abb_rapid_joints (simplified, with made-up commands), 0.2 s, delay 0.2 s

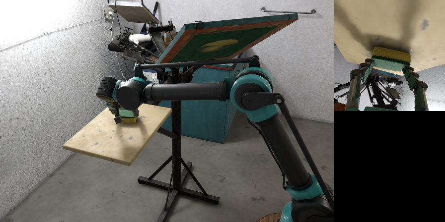R joints 0 32 100 -39 82 80, 973 -194 30, 15 -63 -77, 97 23 0, 77. Camera 383 749 667, 34 -80 -50, -93 -38 -2
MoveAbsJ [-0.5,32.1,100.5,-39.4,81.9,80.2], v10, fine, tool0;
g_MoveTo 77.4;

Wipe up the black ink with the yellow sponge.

MoveAbsJ [0.6,32.5,100.5,-39.3,81.2,79.5], v40, fine, tool0;
g_MoveTo 76.0;
